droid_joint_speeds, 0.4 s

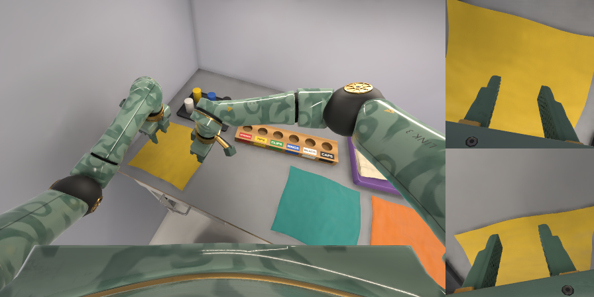R joints 79 4 -104 81 -129 76 -3, 435 63 890, 8 15 -99, -90 43 -1, 44. L joints 38 16 -29 84 71 -136 -40, 513 233 893, 8 15 -99, 90 -43 0, 44. Torso joints 396. Base. Head 0 57. Camera 117 0 1419, 54 0 -84, 0 -100 0

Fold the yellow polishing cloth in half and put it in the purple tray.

[-0.18, -0.29, -0.02, -0.51, 0.01, -0.12, -0.11, 0.60, 0.03, 0.11, -0.07, -0.30, -0.27, 0.57, -0.47, 0.60, 0.000, 0.000, 0.000, 0.000, 0.00, 0.00]
